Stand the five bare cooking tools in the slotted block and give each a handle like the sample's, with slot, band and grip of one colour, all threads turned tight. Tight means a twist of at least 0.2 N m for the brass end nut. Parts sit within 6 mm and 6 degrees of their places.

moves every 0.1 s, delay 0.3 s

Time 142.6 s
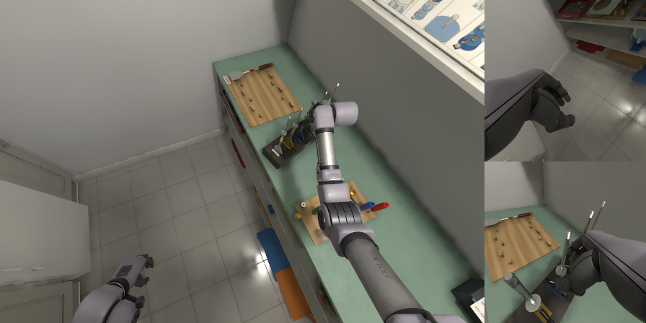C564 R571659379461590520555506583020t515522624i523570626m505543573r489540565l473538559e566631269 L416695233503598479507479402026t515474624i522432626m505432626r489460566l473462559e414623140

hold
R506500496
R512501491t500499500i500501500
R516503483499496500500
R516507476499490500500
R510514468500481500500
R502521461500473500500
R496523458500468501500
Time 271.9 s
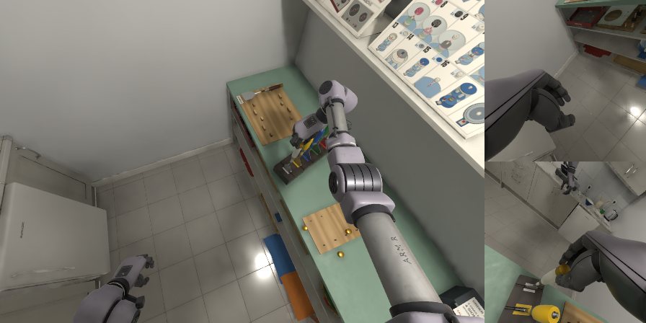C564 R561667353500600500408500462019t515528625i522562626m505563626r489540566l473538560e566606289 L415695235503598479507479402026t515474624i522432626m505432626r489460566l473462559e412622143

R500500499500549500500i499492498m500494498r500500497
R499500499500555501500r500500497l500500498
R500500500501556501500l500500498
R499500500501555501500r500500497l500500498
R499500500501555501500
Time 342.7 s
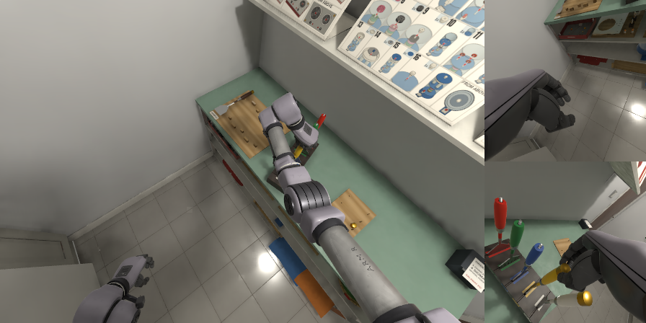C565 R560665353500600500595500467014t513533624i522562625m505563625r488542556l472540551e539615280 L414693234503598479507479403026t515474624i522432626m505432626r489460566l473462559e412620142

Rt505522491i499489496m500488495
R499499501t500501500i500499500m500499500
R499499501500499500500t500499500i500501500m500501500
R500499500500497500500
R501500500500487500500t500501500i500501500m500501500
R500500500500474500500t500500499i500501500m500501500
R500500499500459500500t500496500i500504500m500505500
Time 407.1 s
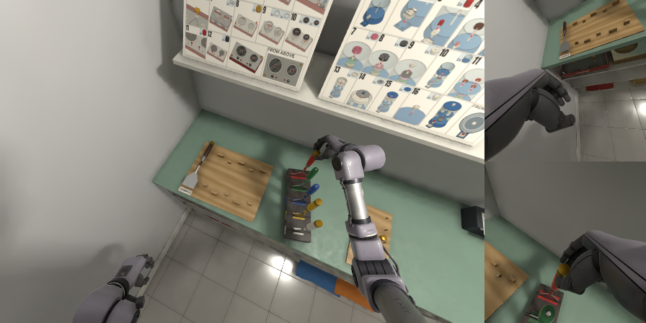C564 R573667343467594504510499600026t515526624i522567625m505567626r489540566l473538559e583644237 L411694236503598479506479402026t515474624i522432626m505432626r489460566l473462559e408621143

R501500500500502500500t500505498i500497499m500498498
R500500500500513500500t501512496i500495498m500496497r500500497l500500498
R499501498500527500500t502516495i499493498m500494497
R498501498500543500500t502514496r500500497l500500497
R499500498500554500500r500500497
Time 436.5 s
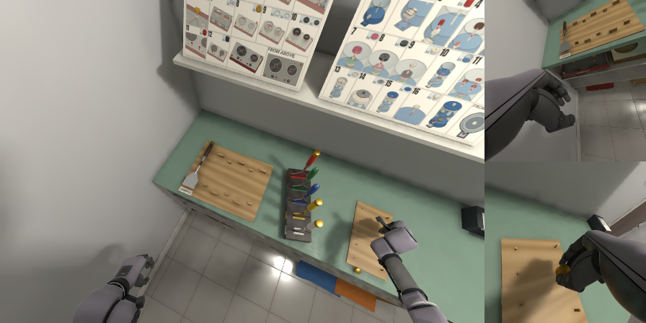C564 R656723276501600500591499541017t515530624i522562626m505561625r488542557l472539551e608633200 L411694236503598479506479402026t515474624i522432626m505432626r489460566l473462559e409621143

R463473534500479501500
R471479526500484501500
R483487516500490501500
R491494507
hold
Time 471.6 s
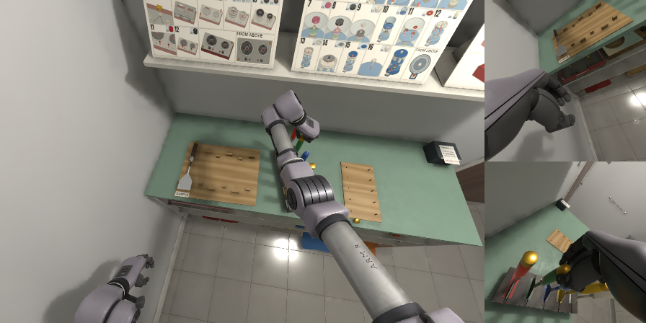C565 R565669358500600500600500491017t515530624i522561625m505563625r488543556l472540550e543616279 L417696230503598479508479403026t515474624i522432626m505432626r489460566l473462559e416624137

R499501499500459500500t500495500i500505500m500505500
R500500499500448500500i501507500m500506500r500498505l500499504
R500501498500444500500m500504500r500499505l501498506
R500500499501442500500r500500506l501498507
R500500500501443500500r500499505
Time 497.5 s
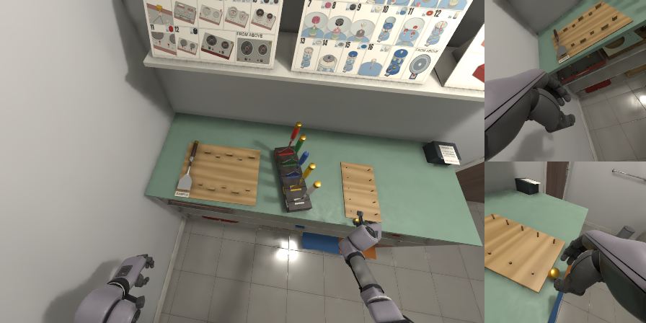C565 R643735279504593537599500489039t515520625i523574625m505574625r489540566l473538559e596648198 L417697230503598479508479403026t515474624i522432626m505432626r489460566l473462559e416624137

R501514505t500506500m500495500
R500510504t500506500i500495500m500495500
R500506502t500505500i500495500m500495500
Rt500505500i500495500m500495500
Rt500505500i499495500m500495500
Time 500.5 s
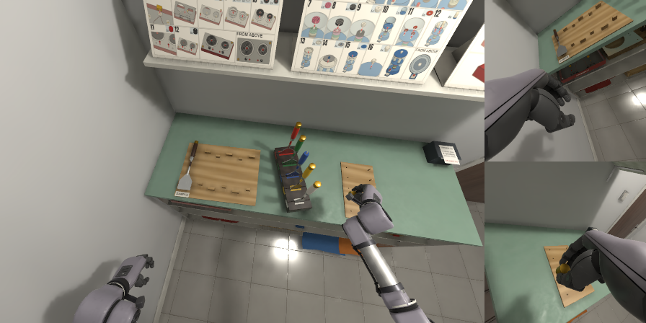C565 R615690305492596525571487569016t515532624i522563625m505563625r488542556l472540552e608640193 L417697230503598479508479403026t515474624i522432626m505432626r489460566l473462559e416624137

R464471528497469495500
R464476528497469495500t500513497i500494498l500501499
R462479530496467494500
R463481530496467494500
R463482529496468495500
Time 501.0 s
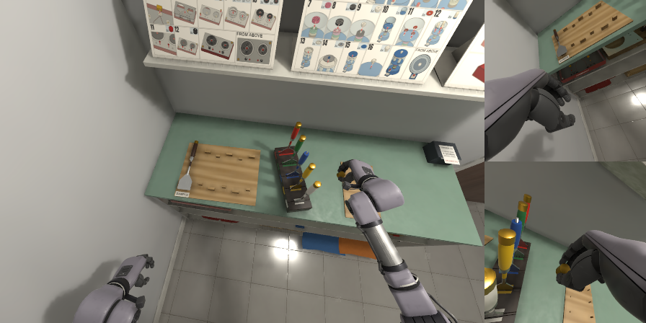C565 R597672318490598515523488596016t515532624i522563625m505563625r488542556l472540552e610640205 L417697230503598479508479403026t515474624i522432626m505432626r489460566l473462559e416624137

R462483528497468495500
R463483528497469495500
R467484525497472495500
R475487519498478496500
R483492512499486497500t503513496
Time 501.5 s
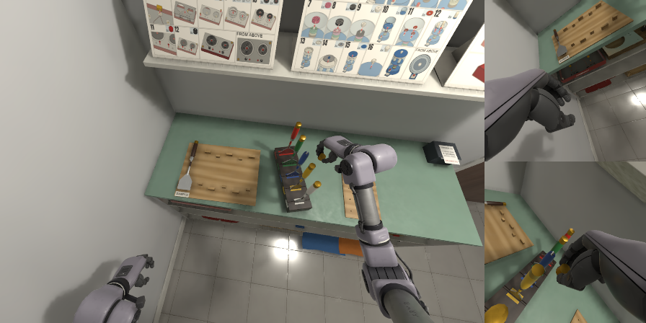C565 R577663333495600504464495593016t514531625i522562625m505564625r488542556l472541551e595645231 L417697230503598479508479403026t515474624i522432626m505432626r489460566l473462559e416624137

R492496505499493499500
hold
R501500500
hold
hold
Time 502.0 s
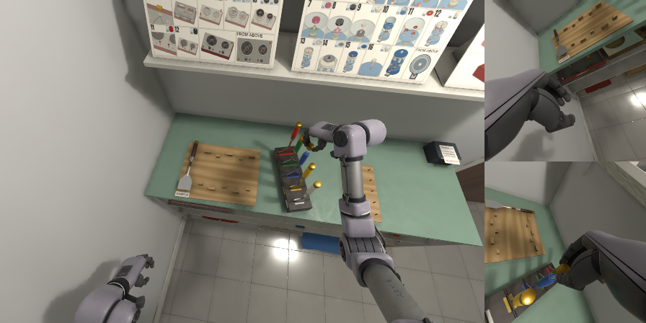C565 R567658340500600500439500579016t515532625i522563625m505564625r488542556l472541551e583642248 L417696230503598479508479403026t515474624i522432626m505432626r489460566l473462559e416624137

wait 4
R500501500
R501504500
R501508500
R501510500
R501511500
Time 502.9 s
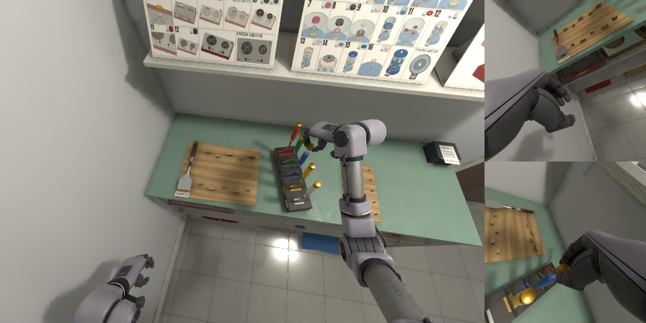C565 R567658340500600500439500579016t515532624i522563625m505564625r488542556l472541551e583642248 L417697230503598479508479403026t515474624i522432626m505432626r489460566l473462559e416624137

R501511500t500513496
R501509500
R500507500
R500505500
R500505500
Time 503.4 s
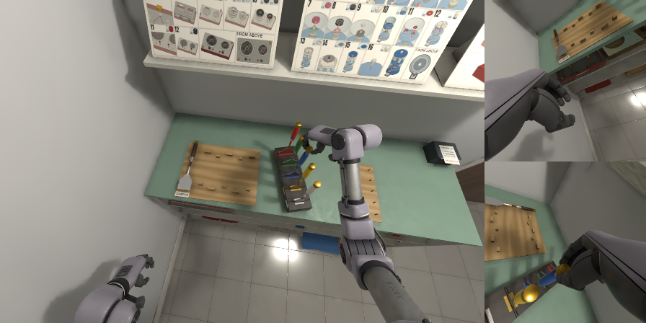C565 R568664340500600500439500579016t515532624i522563625m505564625r488542556l472541551e583643247 L417697230503598479508479403026t515474624i522432626m505432626r489460566l473462559e416624137

R500504500
R500504500
hold
R500504499
R500504499499500501500
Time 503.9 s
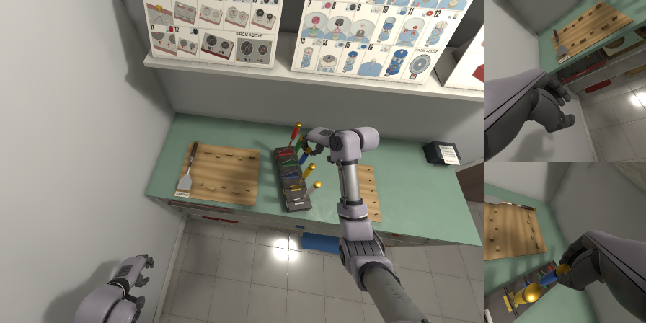C565 R568666340500600500439500579016t514532624i522562625m505564625r488542556l472541551e582644246 L417697230503598479508479403026t515474624i522432626m505432626r489460566l473462559e416624137

Rt503513496
hold
hold
hold
R500501498
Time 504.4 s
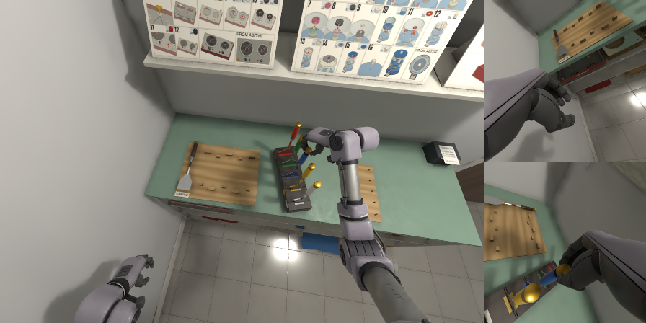C565 R568666340499600500439499579016t514532624i522562625m505564625r488542556l472541551e583644246 L417697230503598479508479403026t515474624i522432626m505432626r489460566l473462559e416624137

R500498498
R499492499
R499486501
R499483501
R499484500
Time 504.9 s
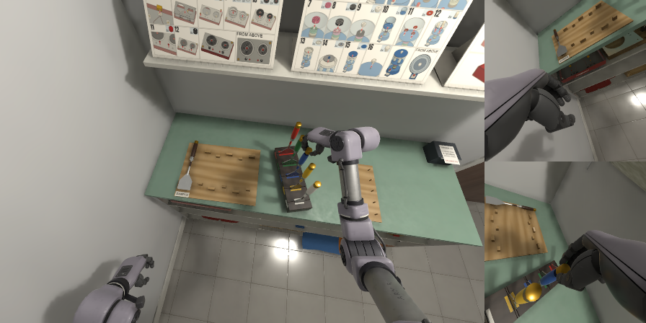C565 R568666339499600499439500579016t515532624i522562625m505564625r488542556l472541551e583644246 L417697230503598479508479403026t515474624i522432626m505432626r489460566l473462559e416624137

R499488500
R500492501
hold
R500498500
hold
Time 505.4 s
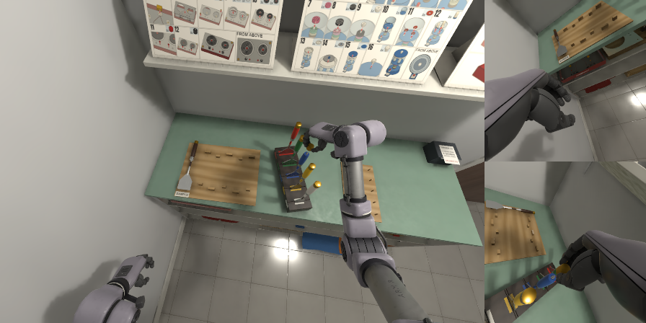C565 R567659340499600500439500579016t515532624i522562625m505564625r488542556l472541551e583642248 L417696230503598479508479403026t515474624i522432626m505432626r489460566l473462559e416624137

R500500500
hold
hold
Rt501512496
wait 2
R500501500
R500504499501500499500
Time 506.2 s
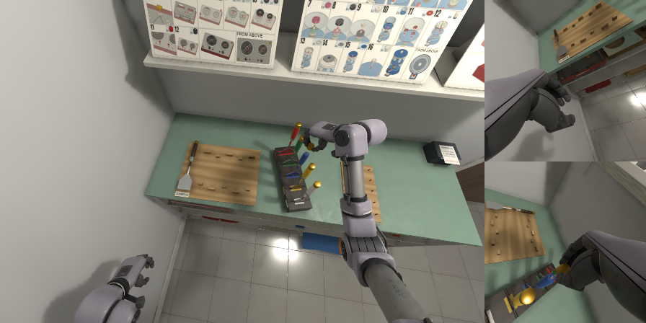C565 R567658340499600500439500579016t515532624i522562625m505564625r488542556l472541551e583642249 L417697230503598479508479403026t515474624i522432626m505432626r489460566l473462559e416624137

R500507499502500499500
R500510498502500499500
R501511498503500499500
R501512498503500499500
R500510499
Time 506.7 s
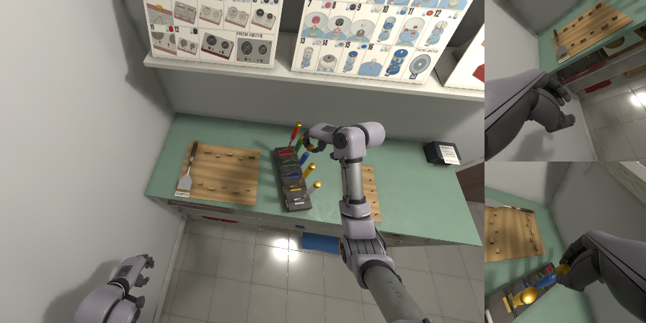C565 R567660339500600501439499579016t515532624i522562625m505564625r488542556l472541551e583643247 L417697230503598479508479403026t515474624i522432626m505432626r489460566l473462559e416624137

R500507500
R500506500
R500505499
R500504500
R500503500
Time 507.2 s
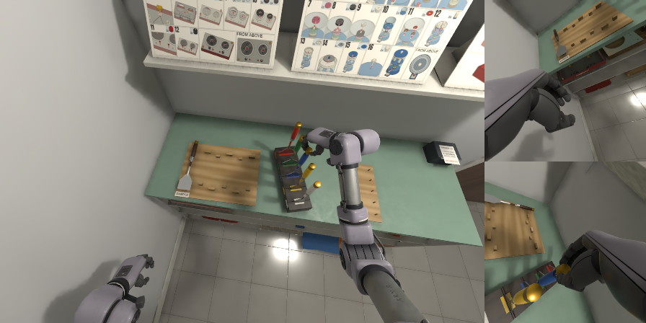C565 R568665339501600504439497579016t515532624i522562625m505564625r488542556l472541551e583645244 L417697230503598479508479403026t515474624i522432626m505432626r489460566l473462559e416624137

R500502500
R500501500
hold
R500500500
hold
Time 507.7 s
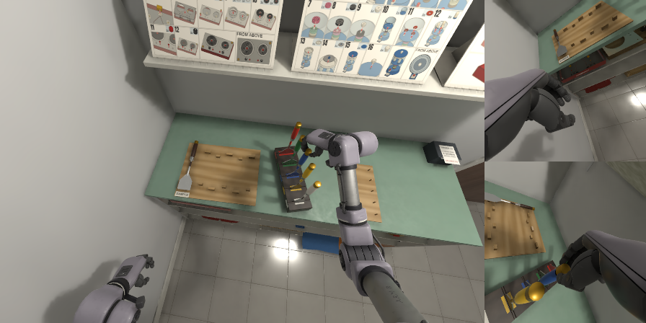C565 R568667339501600504439497579016t515532624i522562625m505564625r488542556l472541551e582645243 L417697230503598479508479403026t515474624i522432626m505432626r489460566l473462559e416624137

R500500500
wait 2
R500501500501500500500
R500502501
R500502501
R500502501
R500501500500500501500
hold
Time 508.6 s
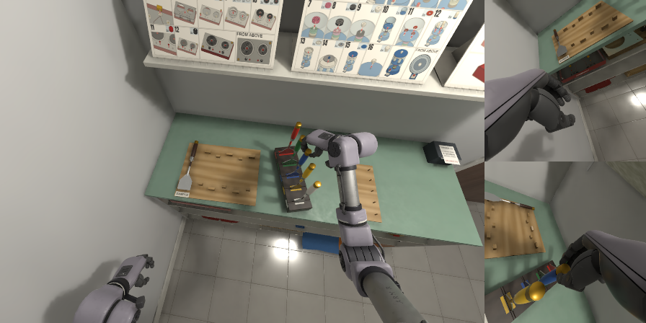C565 R568668339501600505439497579016t515532624i522562625m505564625r488542556l472541551e582646242 L417697230503598479508479403026t515474624i522432626m505432626r489460566l473462559e416624137

Rt500512497
hold
R500501500500502500500t500513496i500494498m500492496
R500501500500512500500t501515496
R499501500500525500500i500493498m500491497
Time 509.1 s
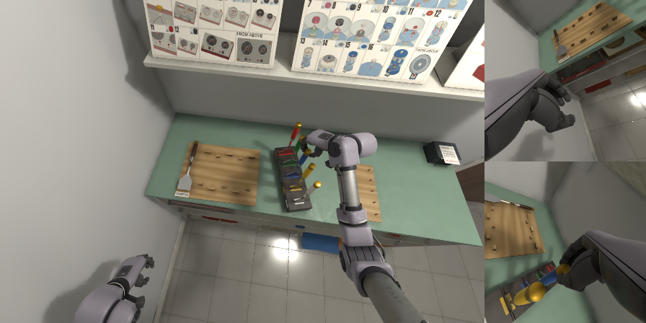C565 R567668339500600505439496579016t514532624i522562625m505564625r488542556l472541551e583645242 L417697230503598479508479403026t515474624i522432626m505432626r489460566l473462559e416624137

R498501500500538500500i500494498m500491497
R498501501500549499500
R499501501500553499500
R499501501500554499500
R499501501500554499500t504515495
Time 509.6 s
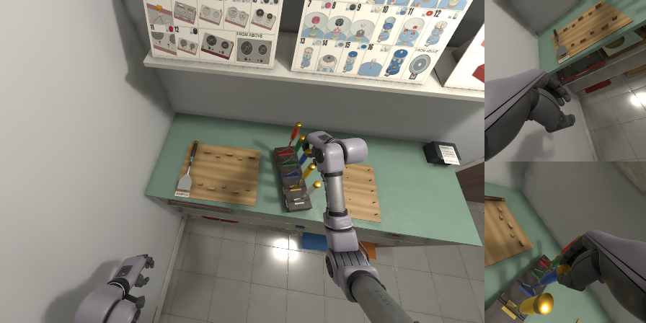C565 R567668339501600504477496597016t513532624i522562625m505564625r488542556l472541551e574649239 L417697230503598479508479403026t515474624i522432626m505432626r489460566l473462559e416624137

R499501502500553499500
R499501502500555499500
R499501502500555499500
R500501502499553499500
R501501501499553499500
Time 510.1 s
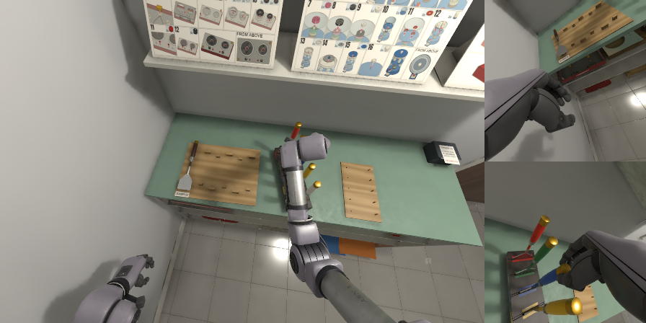C565 R567668340504600501568497573016t514532624i522562625m505564625r488542556l472541551e548647243 L417697230503598479508479403026t515474624i522432626m505432626r489460566l473462559e416624137

R501501501500545499500
R501500500500534500500
R501500499499519500500
hold
hold
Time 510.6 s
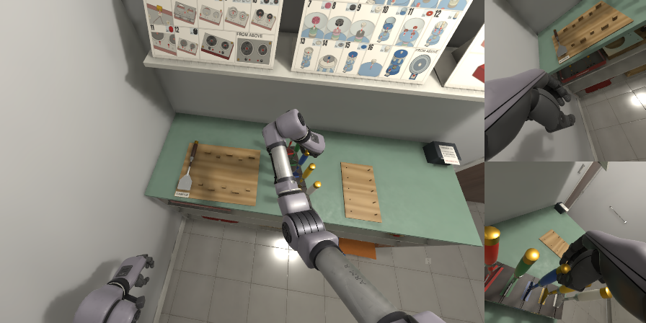C565 R567668341504600498600496494016t514532624i522562625m505564625r488542556l472541551e542635261 L417697230503598479508479403026t515474624i522432626m505432626r489460566l473462559e416624137

hold
R501500500502499502500t501507498i500497499m500495498
R501500499504499504500t500501500i500499500m500499500
Rt500499500i500501500m500501500
R500500499501498501500
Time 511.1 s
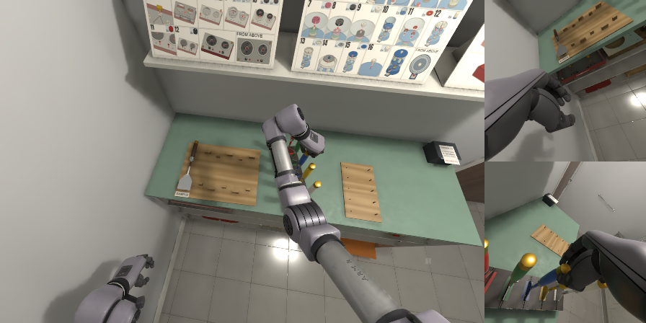C565 R568668340503600497599496483016t514532624i522562625m505564625r488542556l472541551e543631265 L417697230503598479508479403026t515474624i522432626m505432626r489460566l473462559e416624137

R500500500500487500500t500500499i500502500m500501500
R500501500500474500500t500499500m500501500
R500501499500459500500t500495500i500505500m500505500
R500500499500448500500t500494500m500506500r500498505l500499504
R500500499500443500500t501494500i500504500r500499505
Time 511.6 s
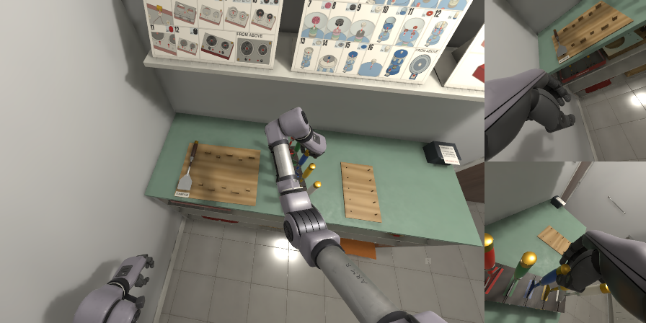C565 R568668340500600500600500496020t514529624i522564625m505565625r488542556l472541551e543634262 L417697230503598479508479403026t515474624i522432626m505432626r489460566l473462559e416624137

R500500500500441500500t501498500i500502500m500501500r500499505l500499504
R500500500501442500500r500499506l500499504
R500500499501442500500i500501500l500499504
R500499499501443501500r500499504l500499504
R500499500500442501500l500499502
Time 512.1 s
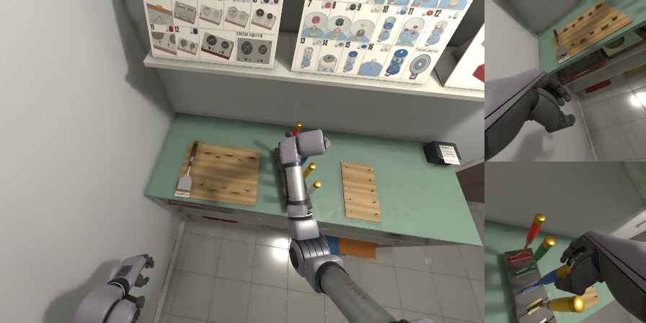C565 R567669340500600499560501580032t515523624i522569625m505571625r488541561l472539555e548646246 L417696230503598479508479403026t515474624i522432626m505432626r489460566l473462559e416624137

R501499500500441501500l500499501
R500500500500442501500
R501499499500442501500
R501499499499442502500
R502499500499442502500
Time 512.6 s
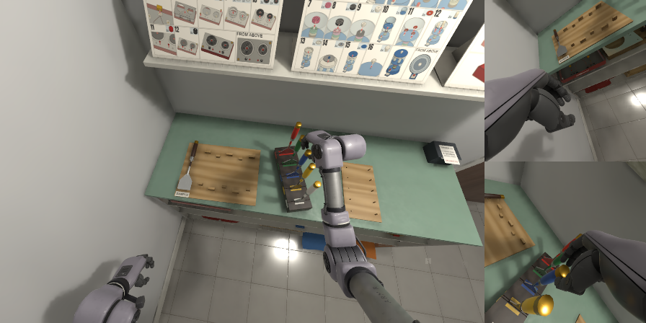C565 R567669340502600500461501592031t515524624i523570625m505570625r489540566l473538559e572648242 L417696230503598479508479403026t515474624i522432626m505432626r489460566l473462559e416624137

R501499501499444501500t500501500m500498500
R500498500499454501500t500505500i500496500m500495500
R500499500499464501500t500508500i499493500m500495500
R501499499499479501500t500504500i499491500m500495500
R500499500t500504500i500496500m500495500
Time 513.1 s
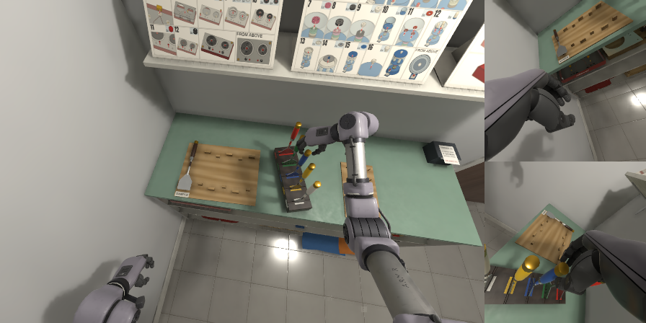C565 R568669340501600501401501515030t515524624i523570625m505569625r489540566l473538559e584635258 L417697230503598479508479403026t515474624i522432626m505432626r489460566l473462559e416624137

R500500499499499500500t500502500i500501500m500499500
R500500500499502500500t501509498i500499499m500498499r500500499l500500499
R500500500500513500500t501514496i500495498m500496497r500500497l500500497
R500500500500527499500t501514495i499492497m500495497
R500500500500542499500t502513496i499490498m500493498r500500497
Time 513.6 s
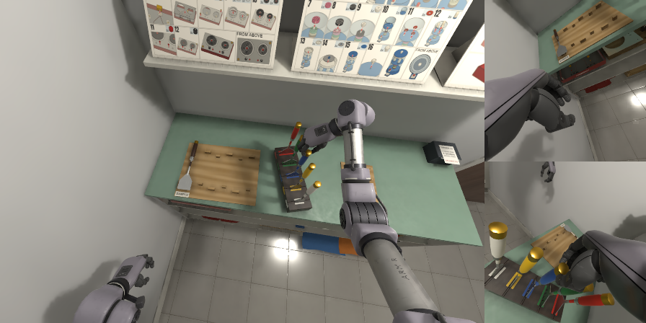C565 R568668339500600501401500489019t515529625i522565625m505563625r489540566l473538559e580629267 L417697230503598479508479403026t515474624i522432626m505432626r489460566l473462559e416624137

R499500500500552500500r500500497l500500498
R499500500500557501500m500494498l500500498
R499500500501557501500i499491497m500495498r500500497l500500498
R499500500501559500500t502514496r500501497l500501498
R499500500501559500500
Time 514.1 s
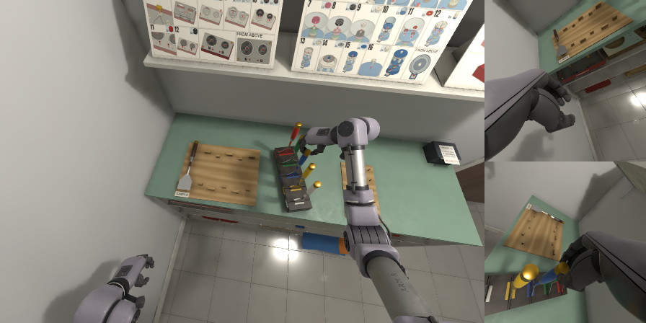C565 R568668339501600499415501552016t515532624i522564625m505561625r489540561l473538556e585638254 L417697230503598479508479403026t515474624i522432626m505432626r489460566l473462559e416624137

R499500501500558499500r500501498l500501498
R500500501500559499500
R499500501500557499500t503514496r500501498l500501498
R500500500500558499500
R499500501499558498500
